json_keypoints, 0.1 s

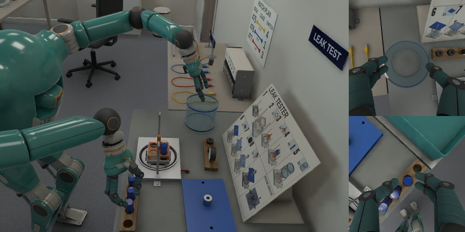R 573 -283 99, 30 -18 -94, -48 -87 1, 34, tips 0 -26 145, 12 25 147, -12 25 147. L 688 257 166, 41 4 -91, 11 -99 1, 81, tips 0 50 146, 12 -48 146, -12 -49 146. Base. Camera 797 -786 775, -17 80 -58, 97 25 6
{"right": {"points": [537.3, -261.3, 211.5, 586.4, -259.6, 98.8, 560.3, -306.8, 99.6], "thumb": [0.0, -26.1, 145.4], "index": [11.5, 25.1, 146.8], "middle": [-11.5, 24.6, 146.8]}, "left": {"points": [638.3, 252.3, 275.1, 693.6, 206.8, 166.4, 682.3, 307.5, 165.6], "thumb": [0.0, 50.1, 145.5], "index": [11.5, -48.0, 146.3], "middle": [-11.5, -48.6, 146.4]}, "base": [0.0, 0.0, 0.000]}

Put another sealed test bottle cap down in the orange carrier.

{"right": {"points": [537.0, -262.1, 204.5, 585.8, -259.4, 91.6, 559.6, -306.7, 92.1], "thumb": [0.0, -26.3, 145.3], "index": [11.5, 25.3, 146.7], "middle": [-11.5, 24.6, 146.7]}, "left": {"points": [638.2, 252.4, 274.6, 693.5, 206.8, 165.8, 682.1, 307.6, 165.1], "thumb": [0.0, 49.9, 145.5], "index": [11.5, -49.2, 146.3], "middle": [-11.5, -48.9, 146.4]}, "base": [0.3, -0.1, 0.000]}
